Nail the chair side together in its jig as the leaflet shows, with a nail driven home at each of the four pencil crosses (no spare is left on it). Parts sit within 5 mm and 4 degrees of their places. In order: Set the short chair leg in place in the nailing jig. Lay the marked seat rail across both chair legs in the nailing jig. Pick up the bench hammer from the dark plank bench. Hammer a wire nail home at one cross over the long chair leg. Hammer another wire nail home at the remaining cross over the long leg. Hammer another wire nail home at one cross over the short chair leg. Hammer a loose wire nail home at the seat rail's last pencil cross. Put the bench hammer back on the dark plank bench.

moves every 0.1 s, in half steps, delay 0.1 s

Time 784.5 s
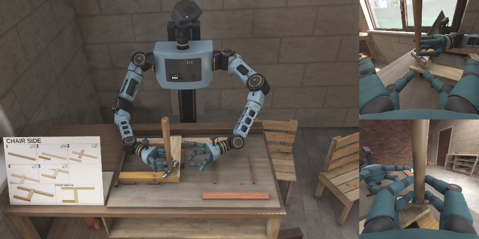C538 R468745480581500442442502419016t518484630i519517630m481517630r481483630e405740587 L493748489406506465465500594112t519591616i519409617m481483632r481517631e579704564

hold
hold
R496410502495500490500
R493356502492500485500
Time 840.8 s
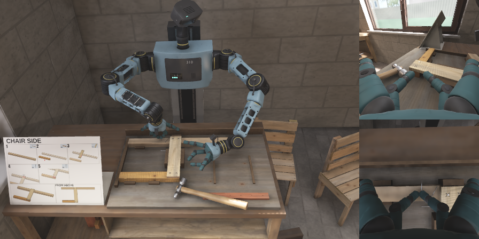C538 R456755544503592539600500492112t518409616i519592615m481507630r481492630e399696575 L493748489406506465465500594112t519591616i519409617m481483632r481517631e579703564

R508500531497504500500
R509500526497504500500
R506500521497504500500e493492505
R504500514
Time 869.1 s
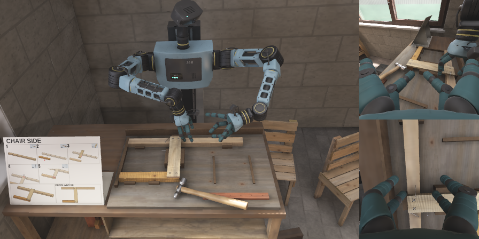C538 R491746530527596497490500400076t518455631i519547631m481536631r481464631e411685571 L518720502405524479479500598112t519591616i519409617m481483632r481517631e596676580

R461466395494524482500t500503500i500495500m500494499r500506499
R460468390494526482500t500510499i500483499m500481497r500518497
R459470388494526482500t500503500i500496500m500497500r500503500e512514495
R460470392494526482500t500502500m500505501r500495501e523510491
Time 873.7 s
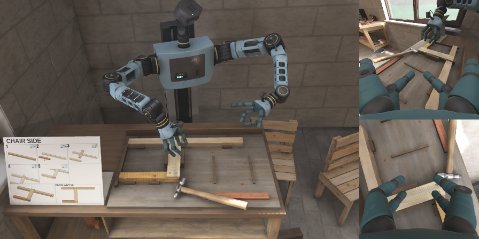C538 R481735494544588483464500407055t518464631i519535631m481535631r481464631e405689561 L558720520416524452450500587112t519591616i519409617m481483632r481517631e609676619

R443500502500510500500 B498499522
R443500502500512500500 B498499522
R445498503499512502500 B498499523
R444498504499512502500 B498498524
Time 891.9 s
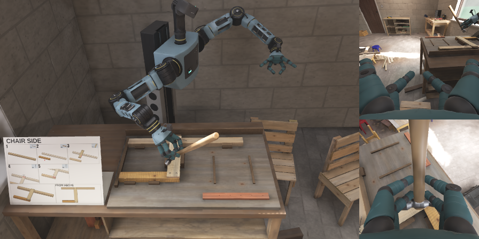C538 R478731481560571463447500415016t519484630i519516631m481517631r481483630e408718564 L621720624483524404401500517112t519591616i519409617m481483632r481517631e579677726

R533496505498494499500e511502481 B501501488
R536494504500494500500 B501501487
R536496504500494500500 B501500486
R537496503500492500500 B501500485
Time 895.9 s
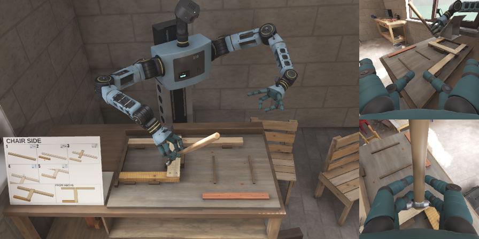C538 R479732481560571463448500415016t519484630i519516631m481517631r481483630e396691560 L582720542429524433431500573112t519591616i519409617m481483632r481517631e609677650

R567494508500488500500 B502501476
R567496505500488500500 B502502476
R567496505500488500500 B502502476
R566496506498488499500 B502501476
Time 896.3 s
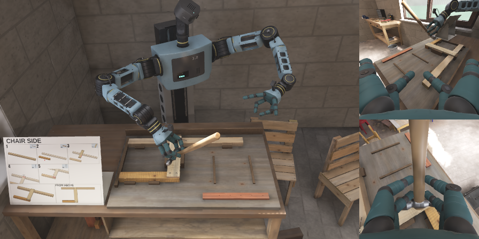C538 R480731481560571463448500415016t519484630i519516631m481517631r481483630e398689561 L574720534424524440438500578112t519591616i519409617m481483632r481517631e610677638

R564496505498488499500e543492471 B502501476
R563496506500488500500e545490472 B502501476
R563494506500488500500e545490472 B502501477
R563494506500488500500e543494474 B502501477
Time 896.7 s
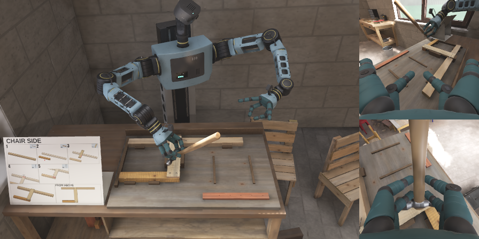C538 R480731481560571463448500415016t519484630i519516631m481517631r481483630e399687562 L565720527420524445444500583112t519591616i519409617m481483632r481517631e609677628

R561496505498488499500e545496472 B502501477
R560496504498490499500 B502501478
R559496505498490499500 B502501479
R559496505500490500500 B502501479
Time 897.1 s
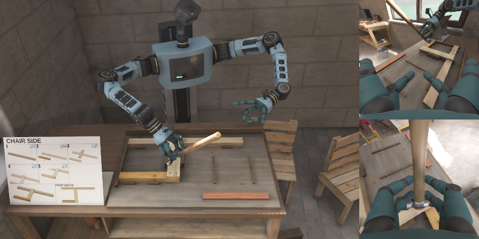C538 R480731481561571463448500414016t519484630i519516631m481517631r481483630e400687563 L558720522417524450449500586112t519591616i519409617m481483632r481517631e608677622

R556496506500490500500 B502501479
R554496504500490500500 B502501479
R553496506500490500500 B502501480
R553494506498490499500 B502501481
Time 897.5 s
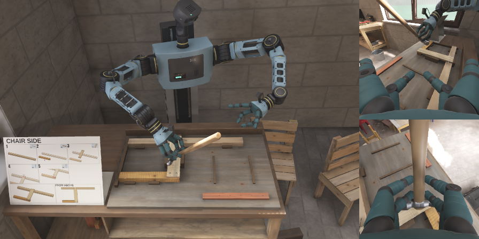C538 R480731481560571463448500414016t519484630i519516631m481517631r481483630e402687564 L550720516413524456455500589112t519591616i519409617m481483632r481517631e606677611

R551496505498490499500 B502501481
R550496506498490499500 B502501482
R549496505500492500500 B501501482
R547496506500492500500e538496483 B501501483
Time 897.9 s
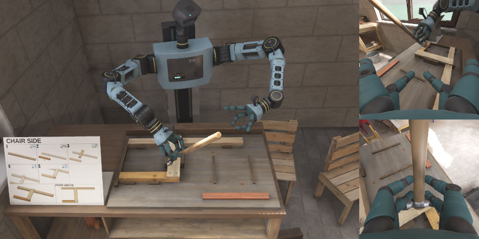C538 R481732481561570463449500414016t519484630i519516631m481517631r481483630e403688565 L543720513411524461459500591112t519591616i519409617m481483632r481517631e605677606

R544494506500492500500 B501501483
R543494505500492500500t500524488i501462475 B502501484
R541496504500492500500 B502501485
R540498503498492499500 B501501485
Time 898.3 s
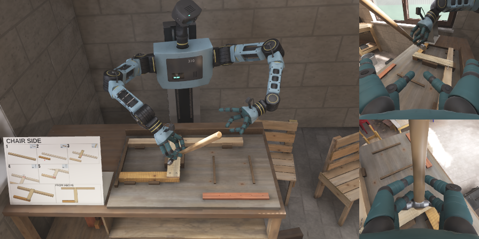C538 R481731481561571464449500414016t519484630i519516631m481517631r481483630e405687566 L537720510409524465464500593112t519591616i519409617m481483632r481517631e603676599

R539496504498494499500 B501501486
R534494506498494499500 B501500487
R534496506501494498500 B501500487
R530498505501494498500 B501501488
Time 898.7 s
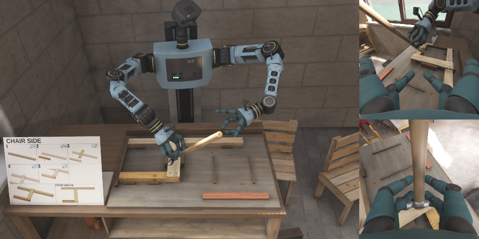C538 R481731481561571464449500414016t519484630i519516631m481517631r481483630e407689567 L531720507408524469468500595112t519591616i519409617m481483632r481517631e600676593

R530496505500494500500 B501501489
R530496505 B501500489
R526494504500496500500 B501500490
R522496505498496499500 B501501491
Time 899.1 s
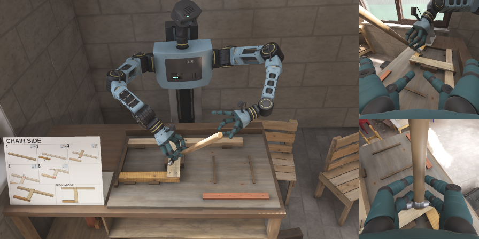C538 R481731481561571464449500414016t519484630i519516631m481517631r481483630e409689568 L526720506407524473472500596112t519591616i519409617m481483632r481517631e598676589

R520496504498496499500 B501501492
R520496504500496500500 B501500492
R517496504500496500500 B501500493
R516496506500496500500 B500500494
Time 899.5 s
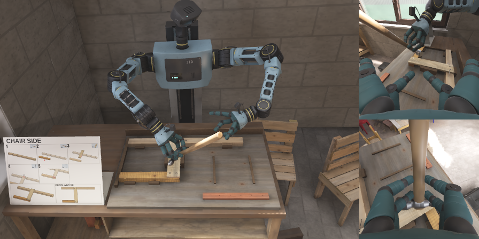C538 R482731481561571464449500414016t519484630i519516631m481517631r481483630e410690568 L523720504406524475474500597112t519591616i519409617m481483632r481517631e597676586

R512496505 B500501495
R512496505500498500500 B500501496
R510496503 B501500496
R507496504500498500500 B501500497
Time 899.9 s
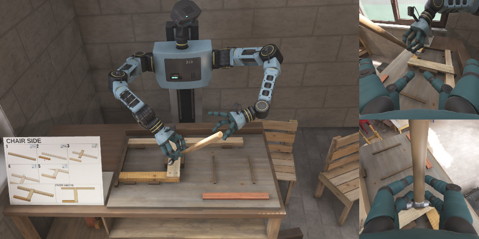C538 R482731481561571464449500414016t519484630i519516631m481517631r481483630e411690569 L521720504406524476475500597112t519591616i519409617m481483632r481517631e596676584

R502496504 B500500498
R502496504
hold
hold
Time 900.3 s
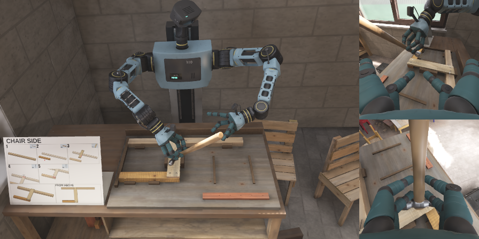C538 R482732481561571464449500414016t519484630i519516631m481517631r481483630e411690569 L520720504406524476476500597112t519591616i519409617m481483632r481517631e596676584

hold
hold
hold
hold
R495494503497502495500 L491506513500502500500
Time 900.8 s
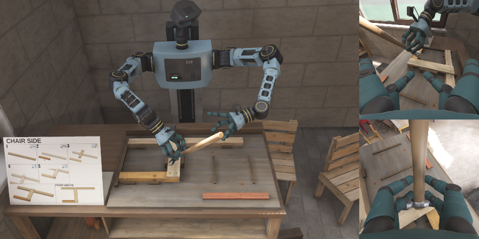C538 R482732481561571464449500414016t519484630i519516631m481517631r481483630e411690569 L521720504406524476476500597112t519591616i519409617m481483632r481517631e596676584

R492492503492502491500 L479516524498506499500
R486488501489504482500 L462532544500512497500
R483484498484504476500 L449544559501518496500
R479482497479506472500 L440552570501520496500
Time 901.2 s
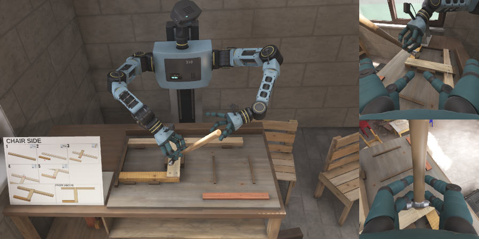C538 R482731481564566461448499415016t519484630i519516631m481517631r481483630e408691570 L518723507405525479479500598112t519591616i519409617m481483632r481517631e596677584

R479482497476506469500 L439554571501522496500
R480484499478508468500 L440556570500520497500
R480484499478508468500 L444558565500520497500
R480490499479506469500 L446558559501518498500
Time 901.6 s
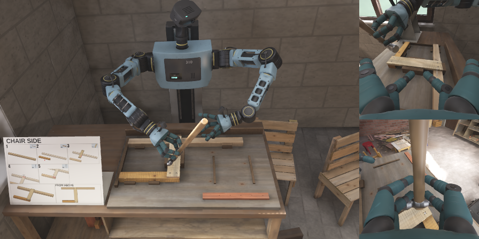C538 R478727480573545449444498417016t519484630i519516631m481517631r481483630e397700574 L506734521404527493493500600112t519591616i519409617m481483632r481517631e594681580

R481494497478506471500 L448558558500516500500
R480498496478506471500 L449558556500514500500
R481500497476508469500 L453554552500514500500
R481500497478508468500 L461548540
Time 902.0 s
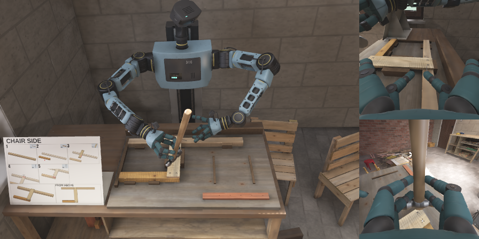C538 R475726478578524442440498420016t519484630i519516631m481517631r481483630e394713578 L496745531404527502502500600112t519591616i519409617m481483632r481517631e591686576

R483500496479508469500 L469538526500508500500
R484500497484506476500 L480526514
R489500498487504484500 L488516508
R494498500492502491500
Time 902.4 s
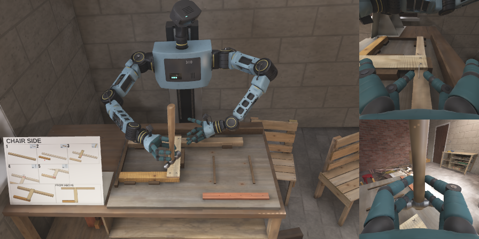C538 R472726477577505437437499422016t519484630i519516631m481517631r481483630e396725581 L491751535404527506507500600112t519591616i519409617m481483632r481517631e589689573

hold
hold
hold
hold
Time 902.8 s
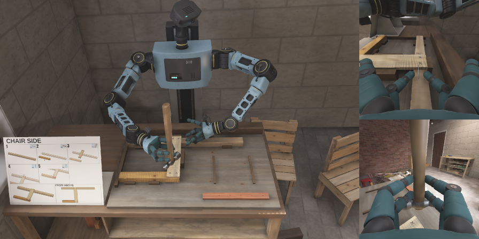C538 R471727477577500436436499423016t519484630i519516631m481517631r481483630e397729582 L491752535404527507507500600112t519591616i519409617m481483632r481517631e588690573

hold
hold
R499496504 L502500501
hold
R499496504
L500498503
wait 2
R506506502
R511518502
R521536500
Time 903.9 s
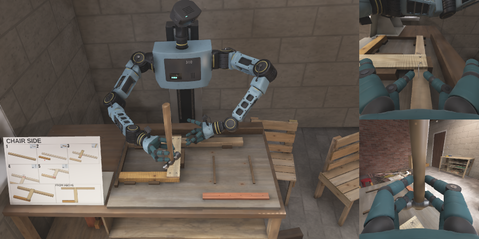C538 R471727477577500436436499423016t519484630i519516631m481517631r481483630e397729582 L491752535404527507507500600112t519591616i519409617m481483632r481517631e588690573

R528548498
R528546498
R521536500
R511520502
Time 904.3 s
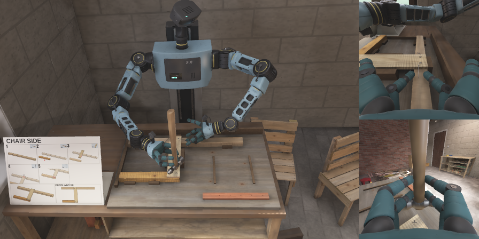C538 R476735476577500436436499423016t519484630i519516631m481517631r481483630e403734582 L491752535404527507507500600112t519591616i519409617m481483632r481517631e588690573

hold
hold
hold
R500502503
R500508503
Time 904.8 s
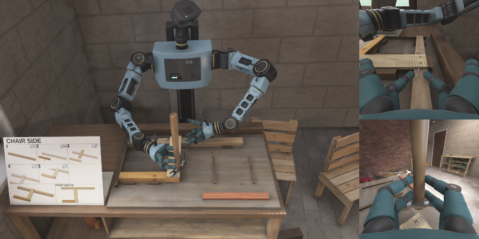C538 R477738476577500436436499423016t519484630i519516631m481517631r481483630e405736582 L491752535404527507507500600112t519591616i519409617m481483632r481517631e588690573

R500518503
R499522504
R499520504
R500514503
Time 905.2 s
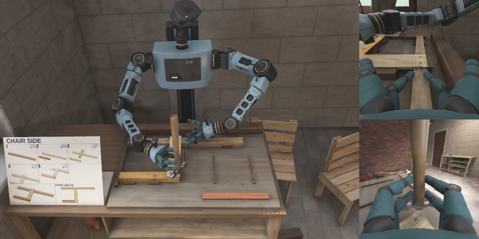C538 R477741476577500436436499423016t519484630i519516631m481517631r481483630e406737583 L491752535404527507507500600112t519591616i519409617m481483632r481517631e588690573

R500506503
R500504503
hold
hold
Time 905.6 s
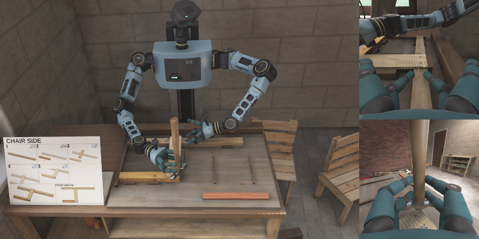C538 R478743476577500436436499423016t519484630i519516631m481517631r481483630e407739583 L491752535404527507507500600112t519591616i519409617m481483632r481517631e588690573

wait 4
R497498503
hold
R500500503
R500500503
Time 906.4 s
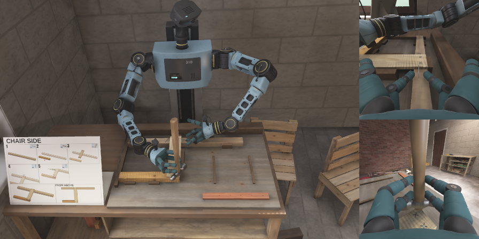C538 R477744476577500436436499423016t519484630i519516631m481517631r481483630e408739583 L491752535404527507507500600112t519591616i519409617m481483632r481517631e588690573

R500502503
hold
R500500503
hold
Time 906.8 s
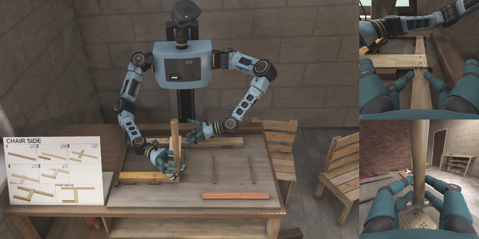C538 R477745476577500436436499423016t519484630i519516631m481517631r481483630e408739583 L491752535404527507507500600112t519591616i519409617m481483632r481517631e588690573

hold
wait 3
R499498504t500523489i501462475m501462475r501537477
hold
hold
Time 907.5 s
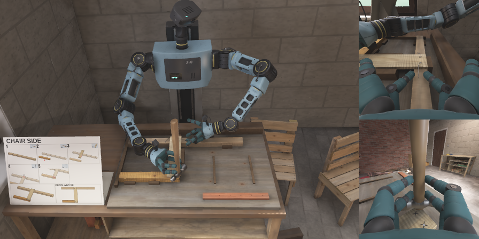C538 R477745476577500436436499423016t519484630i519516631m481517631r481483630e408739583 L491752535404527507507500600112t519591616i519409617m481483632r481517631e588690573

hold
R500498503
hold
R500500503
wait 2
R500494503
R497488503
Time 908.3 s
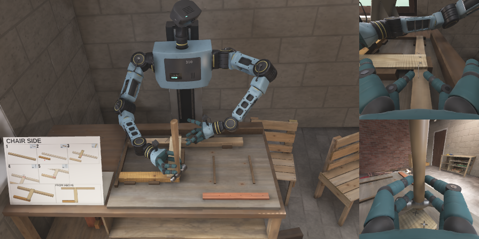C538 R477745476577500436436499423016t519484630i519516631m481517631r481483630e409740583 L491752535404527507507500600112t519591616i519409617m481483632r481517631e588690573

R489484507503498500500
R480482512504496498500
R467486517505494497500
R460492519505492494500
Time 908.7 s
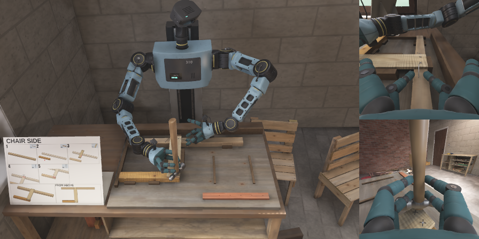C538 R475743477578500438438501422016t519484630i519516631m481517631r481483630e405738584 L491752535404527507507500600112t519591616i519409617m481483632r481517631e588690573

R457496516507492492500
R463498516505492494500
R475500510
R489502507
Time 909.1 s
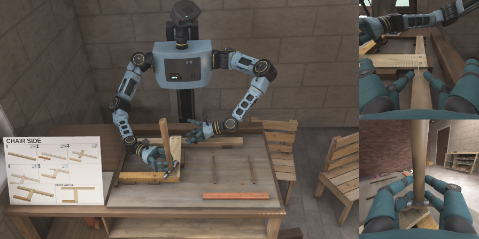C538 R468744480581500441441506419016t519484630i519516631m481517631r481483630e402738586 L491752535404527507507500600112t519591616i519409617m481483632r481517631e588690573

hold
hold
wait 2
R499498504
R500500503
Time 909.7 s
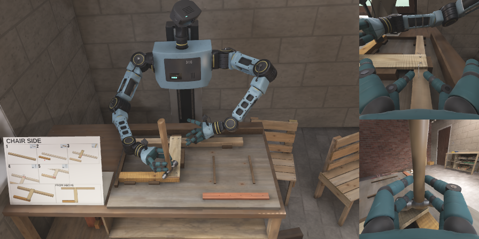C538 R468744480581500441442506419016t519484630i519516631m481517631r481483630e402738586 L491752535404527507507500600112t519591616i519409617m481483632r481517631e588690573

R500500503
R500500503
hold
hold
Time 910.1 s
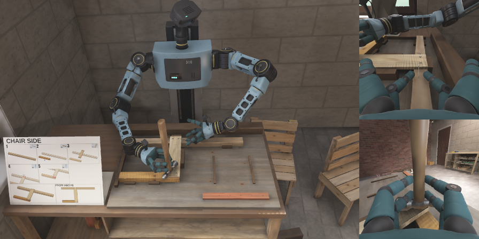C538 R468745480581500441442506419016t519484630i519516631m481517631r481483630e402739586 L491752535404527507507500600112t519591616i519409617m481483632r481517631e588690573

R500498503
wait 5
R500498503
Re510506498
hold
hold
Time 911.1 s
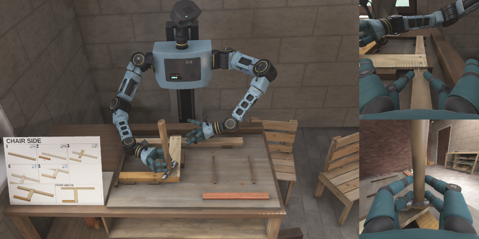C538 R468745480581500441442506419016t519484630i519516631m481517631r481483630e402739586 L491752535404527507507500600112t519591616i519409617m481483632r481517631e588690573

hold
hold
R500492503
R503488503
R514486502
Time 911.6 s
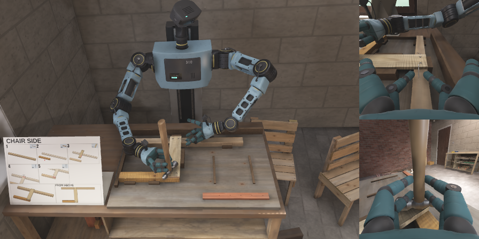C538 R468745480581500441442506419016t519484630i519516631m481517631r481483630e403740586 L491752535404527507507500600112t519591616i519409617m481483632r481517631e588690573

R527486502
R538492501
R538496501
R526500501
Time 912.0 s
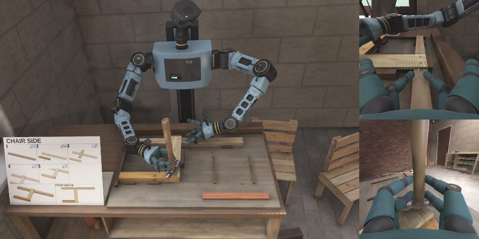C538 R472744479581500441442506419016t519484630i519516631m481517631r481483630e404739585 L491752535404527507507500600112t519591616i519409617m481483632r481517631e588690573

R511502502
hold
hold
hold
